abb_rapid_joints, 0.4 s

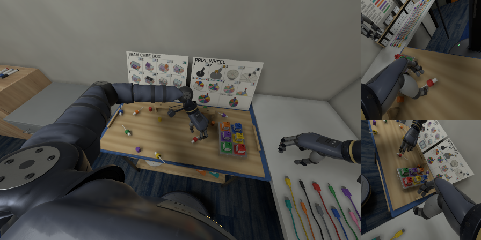R joints 71 83 -76 122 98 -52 -21, 430 -280 193, 0 0 -100, 57 82 0, 39, tips 14 20 124, 24 74 125, 6 73 125, -9 40 66, -21 39 60. L joints 71 39 -89 96 108 -61 -66, 450 78 79, 0 0 -100, 38 93 0, 39, tips 15 -20 124, 23 -74 125, 6 -74 126, -10 -40 66, -21 -39 60. Torso joints 720. Base. Head 23 53. Camera 119 29 624, 56 24 -79, 39 -92 0
T_ROB_R: MoveAbsJ [71.1,83.2,-76.3,121.7,98.0,-51.8,-21.2], vmax, fine, tool0;
T_ROB_R: g_MoveTo 38.7;
T_ROB_R: Set_thumb [14.4,19.8,124.3];
T_ROB_R: Set_index [23.7,73.8,125.3];
T_ROB_R: Set_middle [6.2,73.4,125.3];
T_ROB_R: Set_ring [-9.4,40.2,66.2];
T_ROB_R: Set_little [-21.3,39.2,59.5];
T_ROB_L: MoveAbsJ [70.8,39.0,-89.4,95.6,107.8,-60.9,-65.9], vmax, fine, tool0;
T_ROB_L: g_MoveTo 39.0;
T_ROB_L: Set_thumb [15.0,-20.0,124.3];
T_ROB_L: Set_index [23.5,-74.0,125.5];
T_ROB_L: Set_middle [6.2,-73.9,125.6];
T_ROB_L: Set_ring [-10.1,-40.2,65.9];
T_ROB_L: Set_little [-21.5,-38.9,59.6];
Set_torso [720.4];
Set_base [0.0,0.0,0.0];
Set_head [22.9,52.6];

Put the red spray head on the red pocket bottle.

T_ROB_R: MoveAbsJ [71.0,83.1,-76.3,121.6,97.9,-51.7,-21.2], vmax, fine, tool0;
T_ROB_R: g_MoveTo 38.6;
T_ROB_R: Set_thumb [14.5,20.5,124.2];
T_ROB_R: Set_index [23.6,73.8,125.3];
T_ROB_R: Set_middle [6.1,72.7,125.2];
T_ROB_R: Set_ring [-9.5,40.3,66.2];
T_ROB_R: Set_little [-20.7,39.2,58.8];
T_ROB_L: MoveAbsJ [69.5,38.5,-90.1,94.3,107.3,-59.9,-67.2], vmax, fine, tool0;
T_ROB_L: g_MoveTo 39.2;
T_ROB_L: Set_thumb [14.8,-19.8,124.3];
T_ROB_L: Set_index [23.4,-74.1,125.4];
T_ROB_L: Set_middle [6.2,-74.0,125.6];
T_ROB_L: Set_ring [-10.2,-40.4,65.3];
T_ROB_L: Set_little [-21.3,-38.8,59.7];
